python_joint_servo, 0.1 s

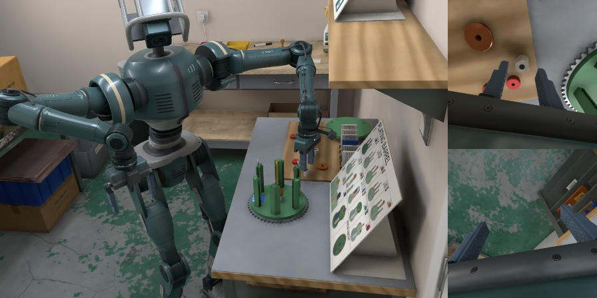R joints -23 112 17 134 -80 70 -130, 314 -310 170, 0 0 -100, 0 100 0, 110. L joints 93 63 -114 107 85 -70 59, 420 311 57, 0 0 -100, 25 -97 0, 42. Torso joints 446. Base. Camera 1310 -680 905, -71 50 -50, 62 78 -8
right.servo_j([-0.408, 1.958, 0.295, 2.336, -1.402, 1.228, -2.270])
right.gripper.move(0.110)
left.servo_j([1.624, 1.093, -1.985, 1.870, 1.488, -1.215, 1.034])
left.gripper.move(0.042)
torso.move(0.446)
base.move(0.000, 0.000, 0.000)

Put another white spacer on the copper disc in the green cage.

right.servo_j([-0.407, 1.957, 0.294, 2.337, -1.403, 1.229, -2.270])
left.servo_j([1.570, 1.077, -1.997, 1.849, 1.442, -1.160, 1.048])
